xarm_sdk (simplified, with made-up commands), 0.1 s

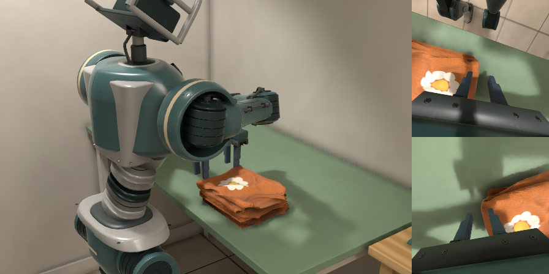R 449 139 887, -3 -4 -100, 1 -100 4, 36. L 314 135 886, 3 -4 -100, 0 100 -4, 35. Base. Camera -560 -1031 1579, 57 74 -36, 79 -61 -1
right.set_servo_cartesian([449.1, 138.6, 887.5, 177.8, 2.0, 0.2])
right.set_gripper_position(274)
left.set_servo_cartesian([313.9, 134.5, 886.3, -177.5, 1.7, -179.8])
left.set_gripper_position(274)
base.move(0.0, 0.0, 0.0)

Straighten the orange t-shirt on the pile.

right.set_servo_cartesian([448.8, 139.7, 897.8, 178.4, 2.2, 0.2])
left.set_servo_cartesian([314.1, 135.8, 897.2, -178.2, 2.1, -179.8])
